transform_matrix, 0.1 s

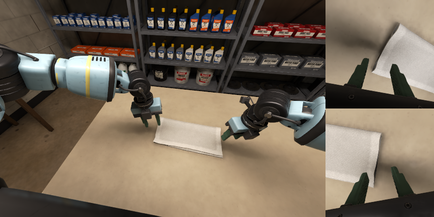R 496 -219 891, 12 13 -98, 31 -95 -8, 46. L 514 106 895, 1 -17 -99, 19 -97 17, 44. Base. Head 8 46. Camera 182 12 1338, 69 10 -72, 15 -99 0
right matrix: 0.944 0.307 0.125 0.496 0.292 -0.948 0.126 -0.219 0.157 -0.082 -0.984 0.891; gripper: 0.046
left matrix: 0.982 0.190 0.007 0.514 0.188 -0.967 -0.172 0.106 -0.026 0.170 -0.985 0.895; gripper: 0.044
base: 0.000 0.000 0.000
head: 0.148 0.800

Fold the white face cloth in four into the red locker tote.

right matrix: 0.979 0.183 0.086 0.499 0.172 -0.977 0.123 -0.210 0.107 -0.106 -0.989 0.885; gripper: 0.044
left matrix: 0.995 0.104 -0.001 0.518 0.102 -0.981 -0.162 0.099 -0.018 0.161 -0.987 0.888
head: 0.148 0.802
